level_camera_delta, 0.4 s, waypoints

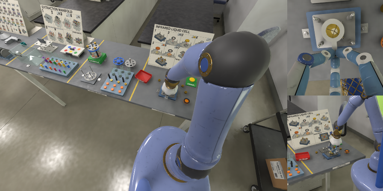R 161 638 413, 10 97 23, 61 13 -78, 2, tips 0 -9 146, 9 5 146, -7 5 146. Base. Camera 702, 0 85 53, 100 0 0

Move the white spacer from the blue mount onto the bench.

R443479491496495501498t500505497i493497496m509495495 B500500500
